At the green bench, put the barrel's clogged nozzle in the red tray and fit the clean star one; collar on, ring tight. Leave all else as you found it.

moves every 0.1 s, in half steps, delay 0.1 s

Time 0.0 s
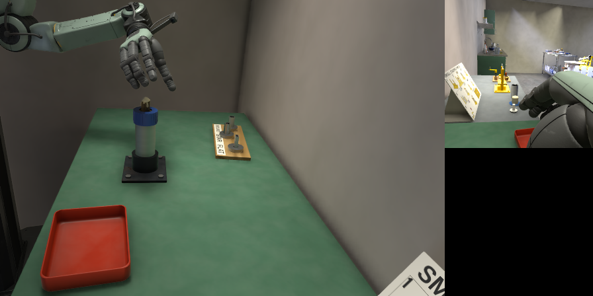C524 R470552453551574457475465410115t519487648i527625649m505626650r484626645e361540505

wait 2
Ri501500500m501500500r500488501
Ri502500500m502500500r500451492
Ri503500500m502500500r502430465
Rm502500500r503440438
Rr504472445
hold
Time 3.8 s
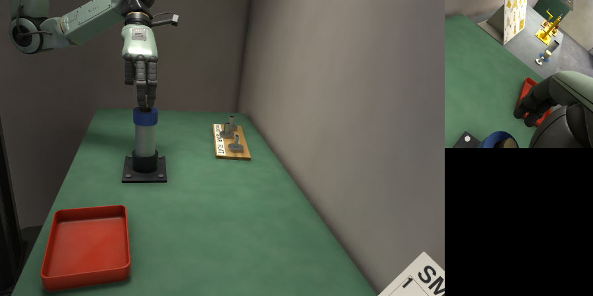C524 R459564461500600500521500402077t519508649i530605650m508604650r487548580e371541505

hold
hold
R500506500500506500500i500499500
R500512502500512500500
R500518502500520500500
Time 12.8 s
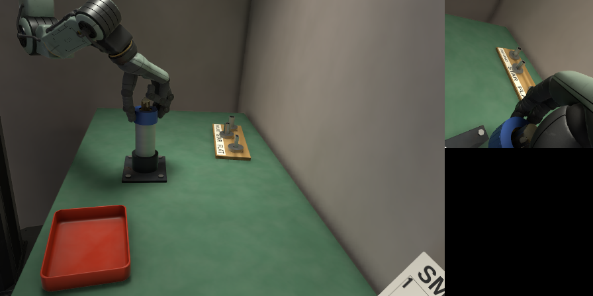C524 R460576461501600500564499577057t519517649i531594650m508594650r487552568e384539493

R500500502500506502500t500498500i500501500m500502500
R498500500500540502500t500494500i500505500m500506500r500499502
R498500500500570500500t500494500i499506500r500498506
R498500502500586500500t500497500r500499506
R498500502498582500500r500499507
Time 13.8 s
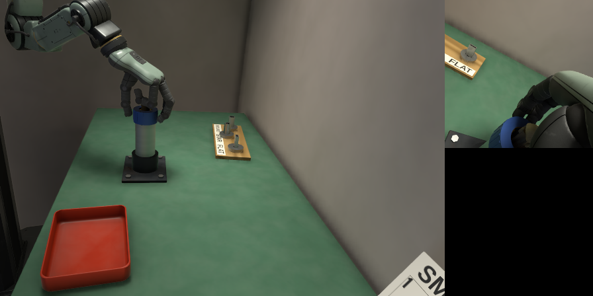C524 R459576461500600501599500484069t519512649i531600650m508599650r487548579e364540511

R500498500498556500500
R500500500498556498500
R500500500498554498500
R500500502500554500500
R500500502500556500500
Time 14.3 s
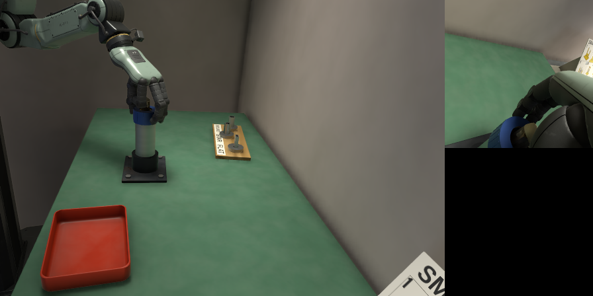C524 R459576461500600500577500436069t519512649i531600650m508599650r487548579e357540512

R502500500500558500500
R502500500500560500500
R502500500500560502500
R500500500500566502500
R500500500500574502500
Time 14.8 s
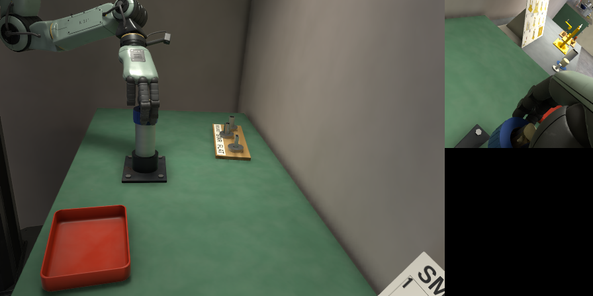C524 R459576461500600500522500403069t519512649i531600650m508599650r487548579e366541506

R502500502500574502500t500503500i500498500m500498500
R502500502500558502500t500507500i500494500m500494500
R500500500502536502500t500510500i500491500m500495500
R500500500502518500500t500505500i500495500m500495500
Rt500498500i500495500m500495500
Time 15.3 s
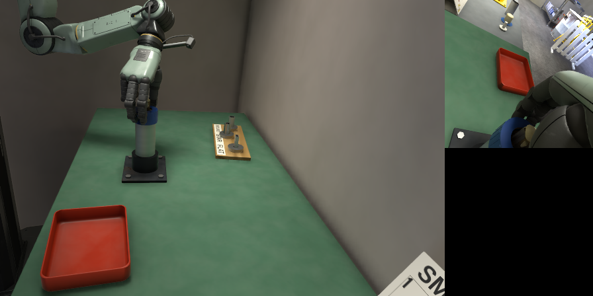C524 R459576461501600500476500403057t519517649i531593650m508594650r487548579e380540504

R500500500t501502500i500498500m500499500
Rt502519498i499491499m500492498r500500498
R500500502500494502500t503536493i498484497m500486496r500500496
R500500500500480502500t504543488i498480495m499481494
R500500500500464500500t504541489r500500497
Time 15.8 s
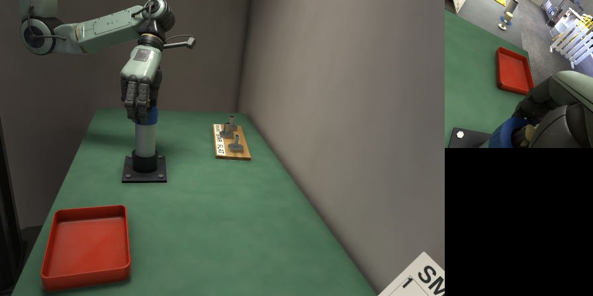C524 R460576461500600500483500401053t519519649i531592650m508592650r487548576e378541504

R498500498500444498500t504541488i498478495m500480494r500500497
R498500498500426498500t504538490i498478496m500481495r500500497
R500500498500426500500t503534492i498481497m500483496r500501497
R500500500500434500500t502530493i498484497m500486496r500501497
R500500500500438498500t501525495i499486498m500488497r500501497
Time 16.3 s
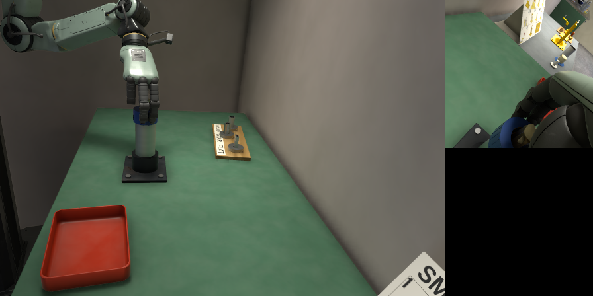C524 R459576461499600500538501407053t520519649i531592650m508592650r487549572e365541506

R500500500500438498500t501521496i499488498m500490498r500501497
R500500500500442498500t501518497i499490499m500492498
R500500500500446498500r500501498
R500500500500446500500t501522497i499488499m500490498r500502499
R500500500500446500500t502527495i499486498m500488497
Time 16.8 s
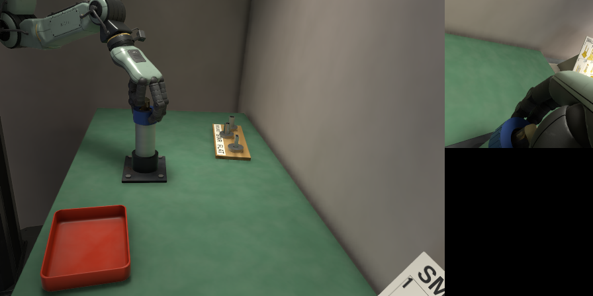C524 R459576461500600500582500442054t519519649i531592650m508592650r487551568e357540512

R500500500500444500500t502529494i498485497m500487497
R498500500500444500500
R500500498500444500500t502527495
R500500500500442500500
R500500500500436500500
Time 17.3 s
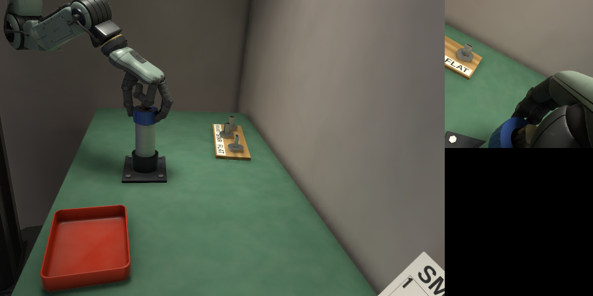C524 R460576461500600500600500493054t519519649i531591650m508592650r487552568e363540512

R500500498500430502500
R500500498500426502500t501516498i499492499m500493498
R500500500500418502500t500503500i500498500m500499500
R500500498500414502500t499500500i500501500m500501500
R500500498502430502500t500499500
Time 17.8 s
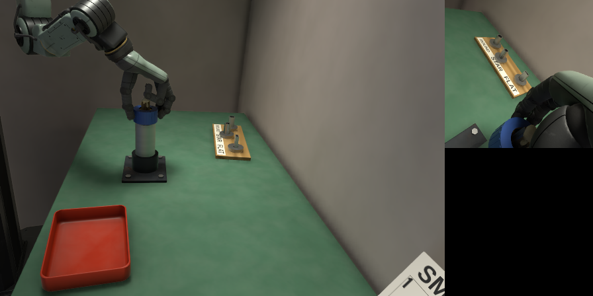C524 R459576461501600499575500567056t519517649i531593650m508593650r487552568e381540496

R500500500502458502500m500501500
R500500500500494502500t499499500i499500500
R498500500500526502500t499496500i500503500m500504500
R498500500500558500500t499494500i500507500m500506500r500498505
R500500500498582500500t500496500i500507500r500499506
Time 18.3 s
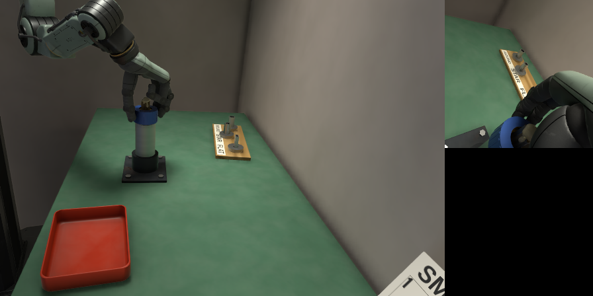C524 R460576461500600500573500569062t519515649i531596650m508596650r487552568e383540494

R498500502498586500500i500503500r500499506
R498500502500578500500t501500500r500499506
R500500500500572498500r500498505
R500500500498568498500r500498505
R500500500498560500500t500501500
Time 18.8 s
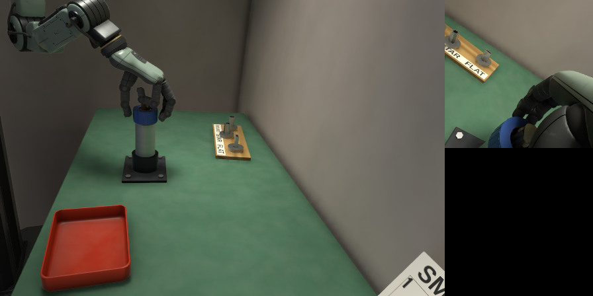C524 R459576461500600500600500494069t519512649i531600650m508600650r487549578e365540510

R500500500500556500500
R500500502500556498500
R500500502498556498500
R500500500498554500500
R500500500500554500500
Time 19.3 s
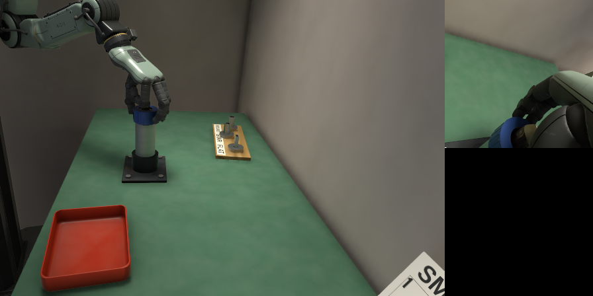C524 R459575461500600500582500443068t519512649i531600650m508600650r487548580e358540512

R500500500500554500500
R500500500500556500500
R500500502500560500500
R502500502500560500500
R500502500500564502500
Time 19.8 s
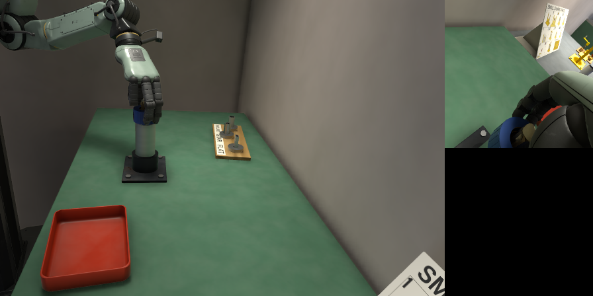C524 R459576461501600500540500408068t519512649i531600650m508600650r487548580e362540507

R500500500500572502500
R502500500500576502500m500499500
R502500500500564502500t500504500i500496500m500495500
R500500502500546502500t500507500i500492500m500492500
R500500502500514502500t500510500i500490500m500495500
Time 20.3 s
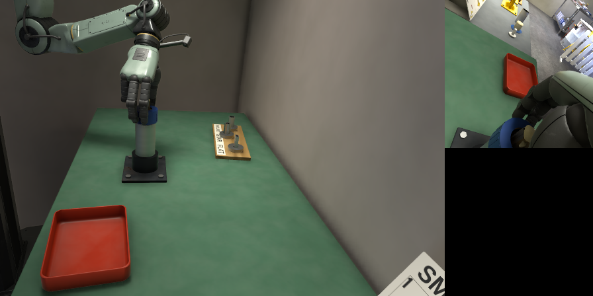C524 R459576461501600499484499401064t519514649i531598650m508597650r487548580e376541504

R500500500502480502500t500504500i500495500m501495500
R498500498502450502500m500498499
R498500500500430500500t501518497i499491498m500490497r500500498
R498500500500424500500t502535492i498483497m499484495r500500496
R498500500500428498500t503542488i498480495m500481494
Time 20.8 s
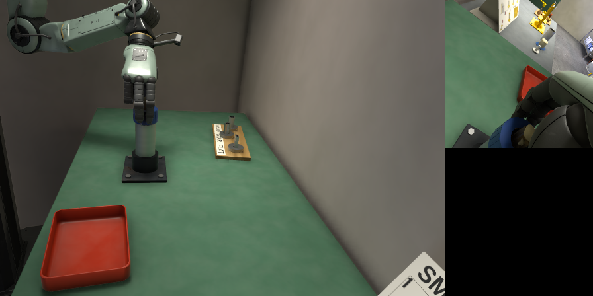C524 R459576461499600500527500404053t521519649i531592650m508592649r487548578e366541506

R500500500500436498500t502540489i498480496r500500496
R500498500500438498500t502540488i498478495m500479494r500500497
R500498500500440498500t501537490i498479496m500481495r500500497
R500498500500444498500t501533492i498482497m500483496r500501497
R500498500500446498500t500528494i498485498m500485497r500501497
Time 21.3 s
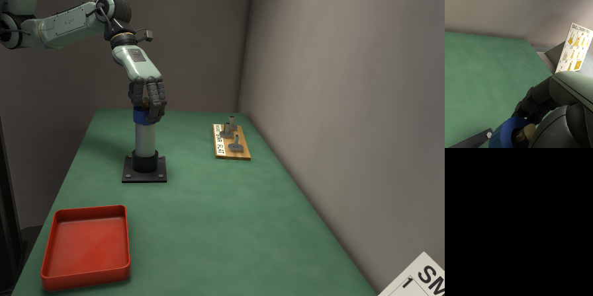C524 R459576461500600500576500435053t520520649i531592650m508592650r487549573e357540511

R500498500500446500500t500522495i499488498m500488497r500501497
R500500498500446500500t500518497i499490499m500490498r500501497
R500500498500444500500t499514498i499491499m500492498r500501497
R500498500500444500500t499516498m500491498r500501498
R500500500500444500500t500522496i499488498m500489497r500502499
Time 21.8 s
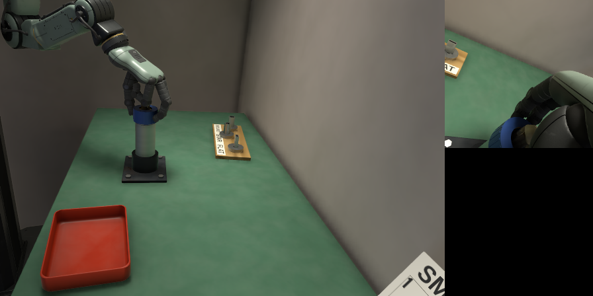C524 R460575461500600499598500482054t519518649i531591650m508592650r487550568e362540512

R500500498502436502500t501526495i498487498m500487497
R500500498502430502500t501527495
R500500498500426500500t501521497i499490499m500490498
R500500500500418502500t500507499i500497499m500497499
R500500500500412502500t499500500i501500500m500501500
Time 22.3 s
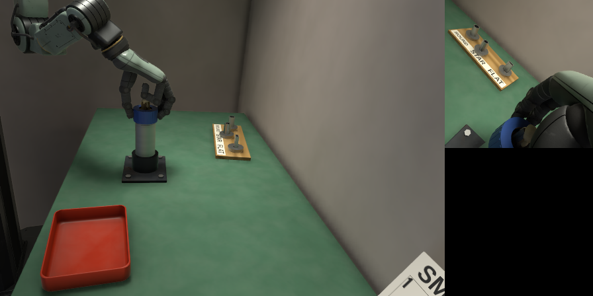C524 R459575461501600500587500549054t519518649i531591650m508592650r487552568e376541500

R500500498500426502500t500499500i500501500
R500498498500448502500i500501500m500501500
R500498500500482502500t499499500m500501500
R498500500500516502500t499497500i500502500m500503500
R498500500500550502500t499493500i499507500m500506500r500498503
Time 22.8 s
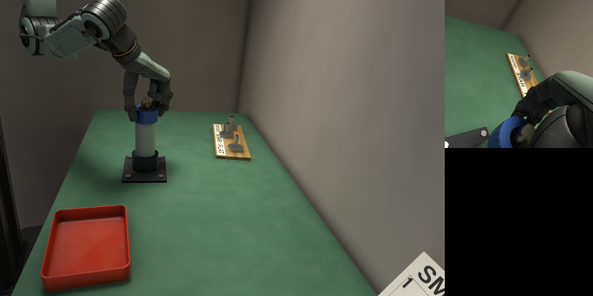C524 R460575461500600500566500575059t519516649i532594650m508594650r487552568e383539493

R498500502500576502500t500495500i499508500r500497507
R498500502500586500500t500498500i499505500r500497508
R500500500498582498500i500501500r500498507
R500500500498576498500i500499500r500499505
R500500500500570500500
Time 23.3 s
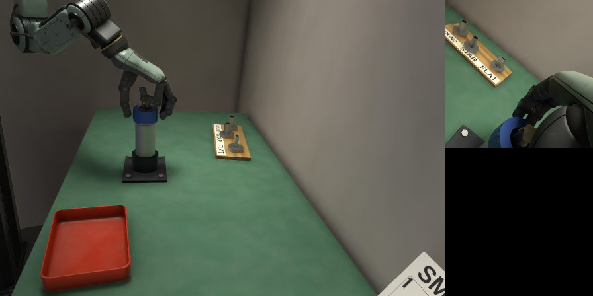C524 R459575461500600500600500510069t519512649i531601650m508599650r487548578e368541508

R500500500500564500500i500499500r500500502
R500500500498558498500
R498500502498556498500
R498500502500556500500
R500500500500554500500
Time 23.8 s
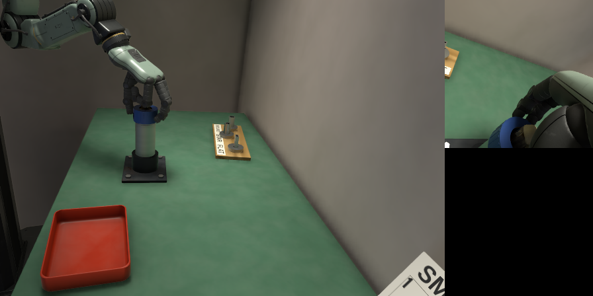C524 R459575461500600501589500454069t519512649i531600650m508599650r487548579e359540513

R502500500498554500500
R500502500498554500500
R500502500500556500500
R500500502500558500500
R502498502500560500500
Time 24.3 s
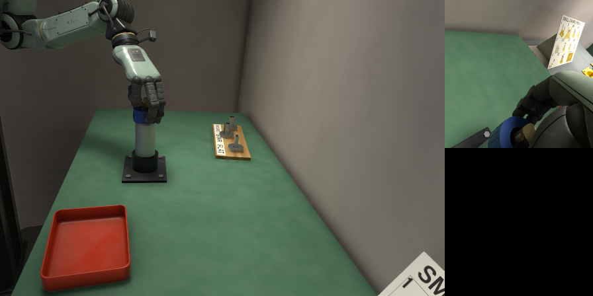C524 R459575461500600500557500418069t519512649i531600650m508600650r487548579e358540510

R502500500500564500500
R502502500500572502500
R500502500500580502500t501501500m500499500
R500500502500568502500t501504500i500496500m500496500
R500498502500548502500t500508500i500493500m500495500
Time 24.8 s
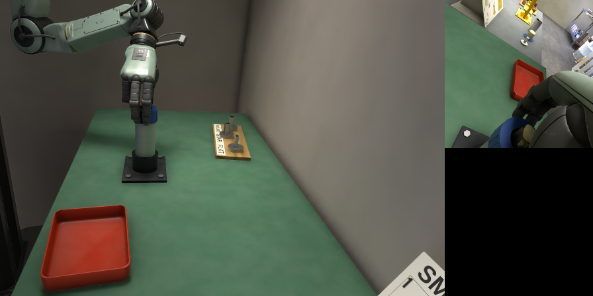C524 R459575461501600499489499401067t519513649i531599650m508598650r487548579e376541504

R500500500502528502500t500510500i500490500m500495500
Rt500504500i500495500m500495500
Rt500498500i500500499m500495500
Rt501509499i499494499m500496499
R500500500t502527495i498486498m500490497r500501497
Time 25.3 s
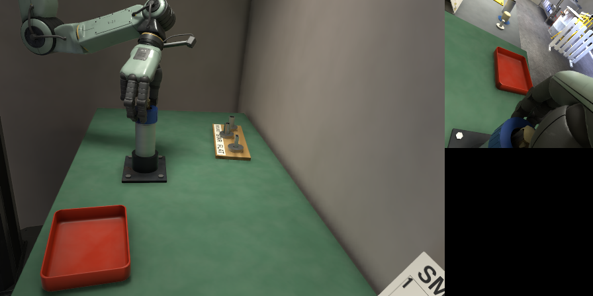C524 R459575461500600500476500403058t519516649i531593650m508593650r487548579e380540504

R500500502500488500500t504541489i498480496m500483494r500500496
R500498500500474500500t504542489i498479496m500482495
R500498500500452500500t504543488i498477495m500480494r500500497
R500498500500430500500t503541489i498478496m500481495r500500497
R500498500500422498500t503536491i498480496m500483495r500500497
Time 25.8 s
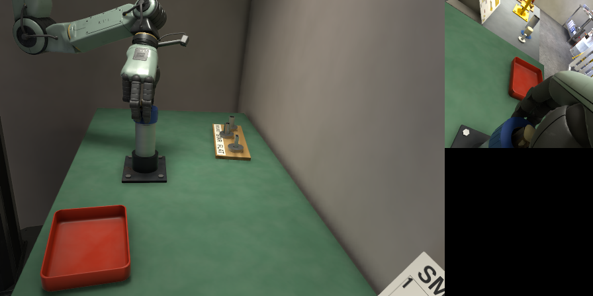C524 R459575461499600500505500400053t519519649i531592650m508592649r487548575e374541505

R500500500500430498500t502532493i498483497m500485496r500501497
R500500500500436498500t502527495i498486498m500488497r500501497
R500498500500438498500t501523496i498488498m500490498r500501497
R500498500500442498500t501521497i498489499m500491498r500501497
R500500500500444500500t501519497m500492498
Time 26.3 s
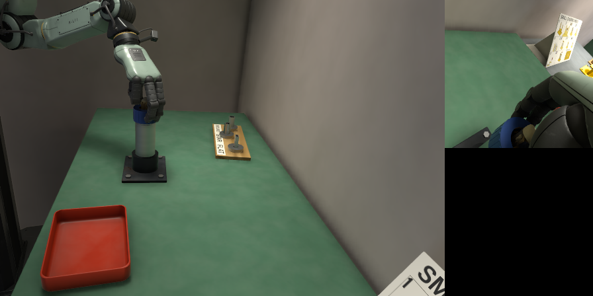C524 R459575461500600500568500427054t519518649i531592650m508592650r487550569e358540510

R500500500500446500500t501521497m500491498r500501498
R498500500500446500500t502526495i499486497m500489497r500502499
R498500500500446500500t502527495m500488497
R500500500500444500500
R500498500500444500500t502529494i498485497
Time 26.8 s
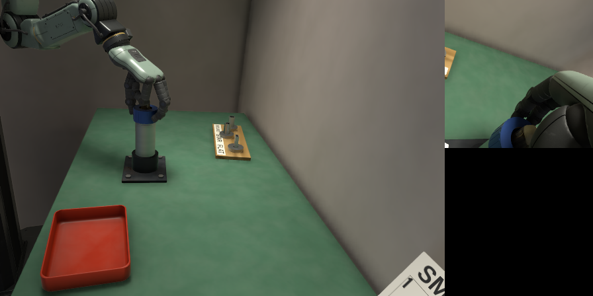C524 R459575461500600500594500467054t519519649i531592650m508592650r487552568e359540513

R500498500500444500500t502530494m500487497
R500500500500436500500i498484497
R500500500500430500500m500487496
R500500500500426502500t501523496i499488498m500490497
R500500500500418502500t500508499i500496499m500497499
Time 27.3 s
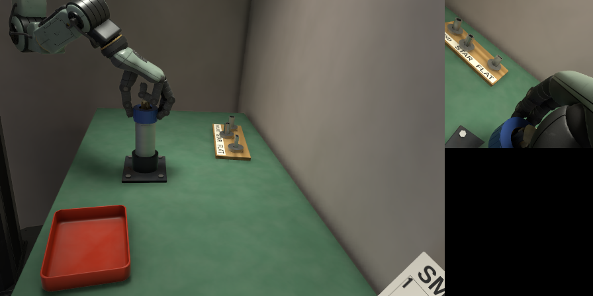C524 R459575461500600499596500527054t519519649i531592650m508592650r487552568e370541507

R500500500502412502500t500499500i500501500m500501500
R500498498502426502500
R500498498500448500500t500499500i499501500m500501500
R500500500500482500500
R498500502500518502500t500497500i500502500m500503500
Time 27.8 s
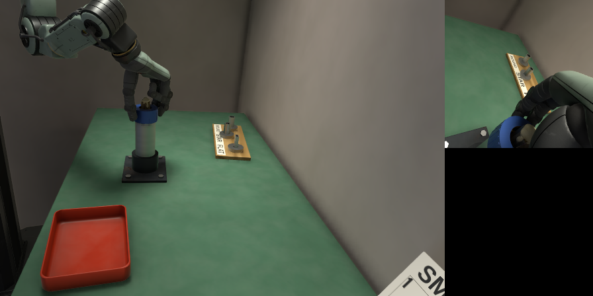C524 R460575461501600500561500579058t520517649i531595650m508594650r487552568e385539492

R497500503500552502500t500494500i500506500m500506500r500498503
R498500500500578500500t500495500i500506500r500497507
R500500500500586500500t500498500i500503500r500497508
R500500500500582500500r500499507
R500500502498576498500r500500505
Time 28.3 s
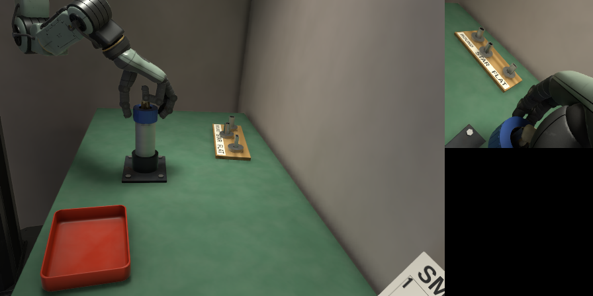C524 R459575461499600501595500531069t519512649i531600650m508600650r487549575e374541502

R500500500498570498500
R500500500498562498500r500500502
R500500500498558498500
R498500500500556500500
R500500500500556500500
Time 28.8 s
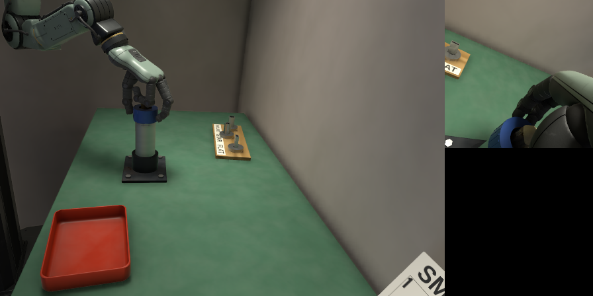C524 R459575461500600501593501464068t519512649i531600650m508600650r487549579e360540513

R500500502498556498500
R500500502498554500500
R500500500500554500500
R500500500500556500500
R500500500500558500500
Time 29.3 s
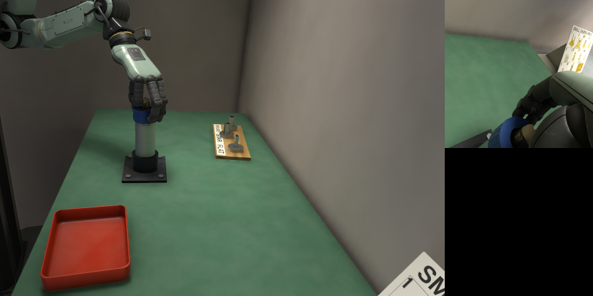C524 R459575461500600500566500425068t519512649i531600650m508600650r487549579e358540511

R502500500500560500500
R502500502500564502500
R502500502500572502500
R502500500500578502500t500501500i500499500m500499500
R500500500500568502500t500504500i500496500m500496500
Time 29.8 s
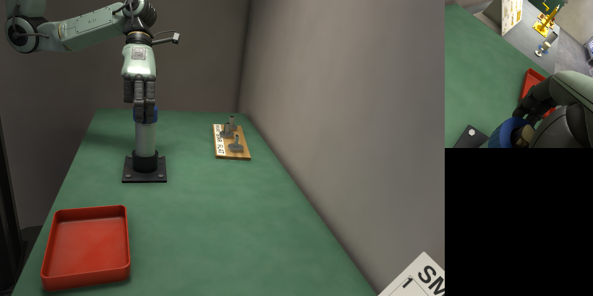C524 R459575461501600500500500400068t519512649i531600650m508600650r487549579e373541505

R500500500500548502500t500508500i500492500m500492500
R500500500500516502500t500505500i500495500m500495500
R500500500502482502500t500504500i500495500m500495500
R498500500502454500500t500502500i500499500m500499500
R498500500500430500500t501519497i499491499m500491498r500500498
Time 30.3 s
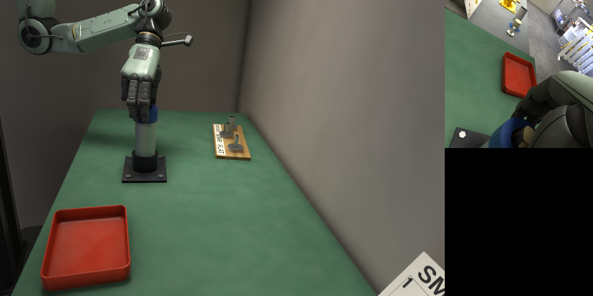C524 R459575461500600500497500400057t520517649i531593650m508593650r487549579e374541505

R500500500500422500500t502534492i498484497m500485495r500500496
R500500500500428500500t503542489i498480496m500481494
R500500500500434498500t502540489r500500497
R500498500500438498500t502541488i498478495m500479494r500500497
R500498498500440498500t502539490i498479496m500480495r500500497
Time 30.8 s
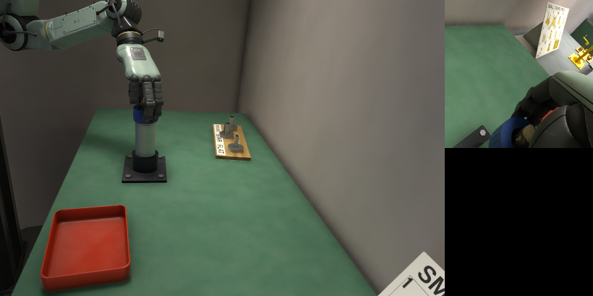C524 R459575461499600500560500420053t520520649i531592650m508592649r487549574e359540509

R500498498500444498500t502535492i498481497m500482496r500500497
R500500500500446498500t501530493i498484497m499485496r500501497
R500500500500446500500t501524495i498488498m499488497r500501497
R500500498502444500500t501518497i498491499m500491498r500501497
R500498498502444500500t500515498i499492499m500492498r500501497
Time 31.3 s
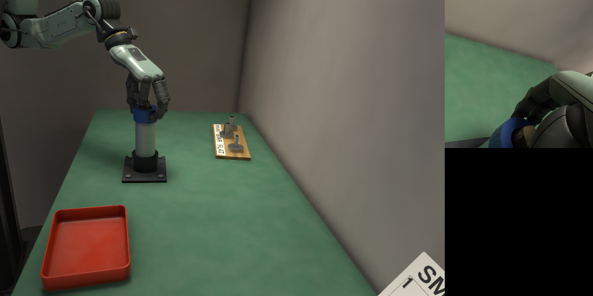C524 R459575461500600500590500457053t519519649i531592650m507592650r487550570e358540512

R500498498500444500500
R500498500500444500500t500521496i499489498m500490497r500501499
R500498500500438500500t501527495i498487498m500487497
R500498498502430500500t501529494i498486497m500486496
R500498498502426502500t502531493i498485497m500485496
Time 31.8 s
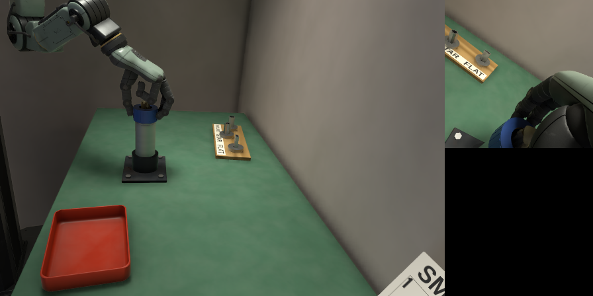C524 R459575461501600500598499520053t520519649i531592650m508592650r487551568e370541507

R500496498500418502500t501530494
R500496498500412502500
R500494498500426502500
R500492498502448502500t501528494m500486496
R500492498502470502500t501527495i499486498
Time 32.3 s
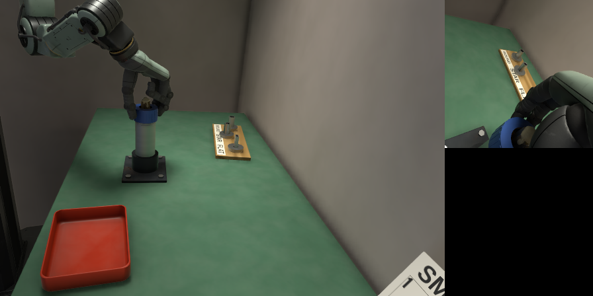C524 R459574461500600500563500578053t519519649i531592650m508592650r487551568e384539492

hold
Rt501526495m500487497
Rt501525496i498487498
Rt500522496i498488498m500489497
R500496500500498500500t500510499i499495499m500495499
R500500500498494500500t500499500i501500500m500499500
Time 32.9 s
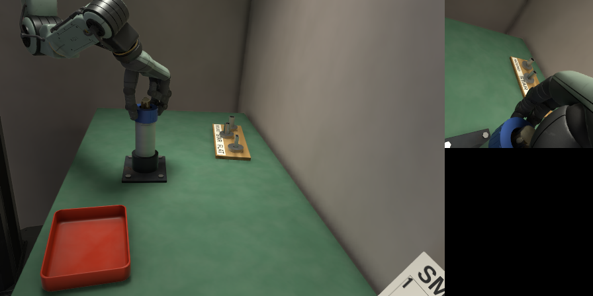C524 R459574461500600500558500581054t519519649i531592650m508592650r487551568e386539491

R500502500498498500500m500501500
R500502500500504500500i500501500
R500500500500516500500t499500500m500501500
R500500500500528500500t500499500i499502500m500502500
R498502500500552500500t500495500i499506500m500505500r500499502
